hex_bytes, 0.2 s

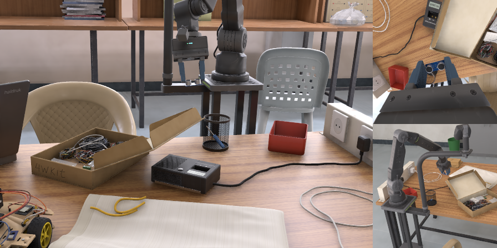R 25 255 1212, 13 93 -35, -99 12 -5, 41. Camera 1249, 1 31 95, 100 -3 0

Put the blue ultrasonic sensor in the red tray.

6F15E080E8AD7B96D8A18
